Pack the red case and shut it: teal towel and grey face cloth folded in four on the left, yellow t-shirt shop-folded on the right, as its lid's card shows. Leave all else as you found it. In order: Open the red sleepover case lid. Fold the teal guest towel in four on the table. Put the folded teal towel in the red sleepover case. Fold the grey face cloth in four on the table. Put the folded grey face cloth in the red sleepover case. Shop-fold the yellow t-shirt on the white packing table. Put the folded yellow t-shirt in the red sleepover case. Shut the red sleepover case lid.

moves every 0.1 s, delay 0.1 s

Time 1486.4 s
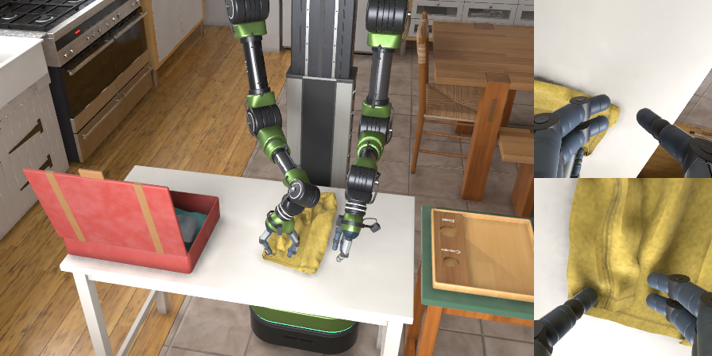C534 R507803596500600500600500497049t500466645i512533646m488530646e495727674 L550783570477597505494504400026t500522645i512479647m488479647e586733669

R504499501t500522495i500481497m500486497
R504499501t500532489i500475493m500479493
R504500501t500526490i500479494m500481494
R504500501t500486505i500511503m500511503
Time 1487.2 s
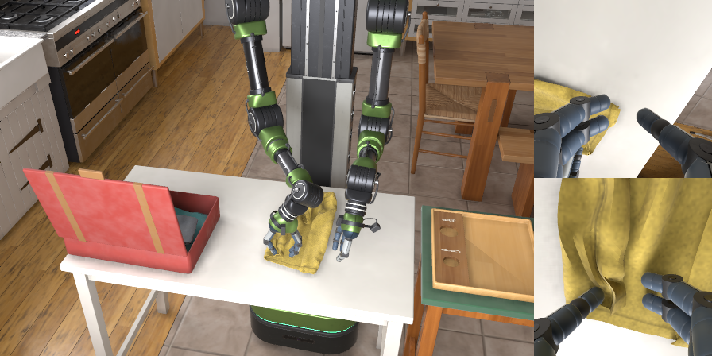C534 R509803596500600500600500497039t500472645i512527647m488527646e496727673 L550783570477597505494504400026t500522645i512479647m488479647e586733669

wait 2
R501498501
R502496501501501499500
R506496500
R510497500
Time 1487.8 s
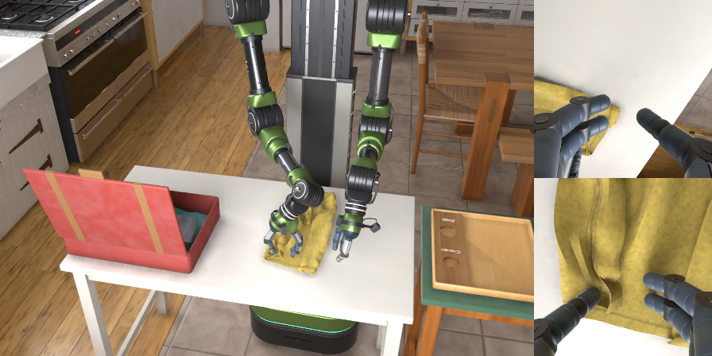C534 R510803596500600500600500497042t500469646i512528646m488528647e496726673 L550783570477597505494504400026t500522645i512479647m488479647e586733669

R515498499500500500500t500501500
R519499499
R521499499500499500500t500502500
R521497500500498500500
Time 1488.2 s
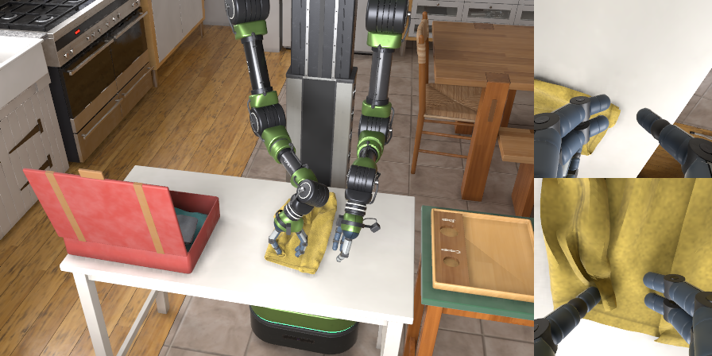C534 R514802595500600500600500496041t500470646i512528646m488528647e498726672 L550783570477597505494504400026t500522645i512479647m488479647e586733669

R515492502500496499500
R508486505500494499500
R501482507499493498500
R498479507499492498500
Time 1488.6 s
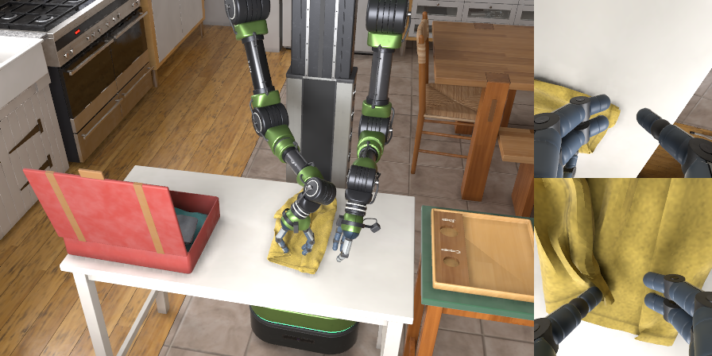C534 R519799596501600500600499502040t500471646i512528646m488528647e499726672 L550783570477597505494504400026t500522645i512479647m488479647e586733669

R495478507499491498500
R494479508499490498500
R492479509499488498500
R491481510499486499500
